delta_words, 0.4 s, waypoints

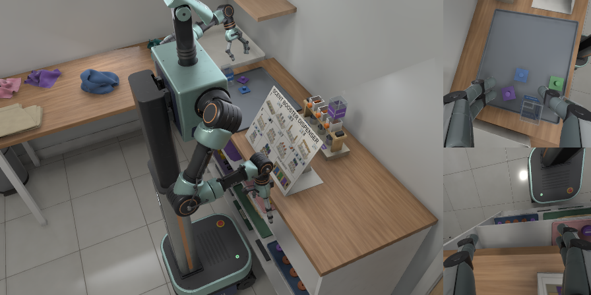R 99 1275 923, 5 99 -10, -31 11 94, 126, tips 0 -75 146, 12 74 147, -12 74 147. L 35 1089 1791, 28 92 -25, -82 9 -57, 69, tips 0 44 145, 12 -42 147, -12 -42 147. Base. Camera 1315, -4 71 71, 100 6 0

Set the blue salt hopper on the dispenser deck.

R right 0i500500500m500500500 L left 80 down 61 away 59 tipaway 3 cw 10 tipleft 7 open 1t500500500i500499500m500500500 B500500500
